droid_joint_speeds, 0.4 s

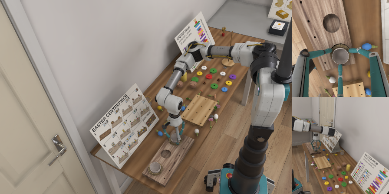R joints 75 27 -98 97 -106 77 -42, 439 -11 47, 0 1 -100, 42 -91 -1, 67, tips 0 -40 199, 34 20 199, -35 20 199. Torso joints 400. Base. Camera 242 959 1388, 24 -67 -70, -97 -24 -10

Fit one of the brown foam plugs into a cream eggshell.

[0.10, 0.03, 0.06, 0.09, 0.09, 0.10, 0.03, 0.61, 0.000, 0.000, 0.000, 0.000, 0.000, 0.000, 0.000, 0.000, 0.000, 0.000, 0.000, 0.000, 0.000]
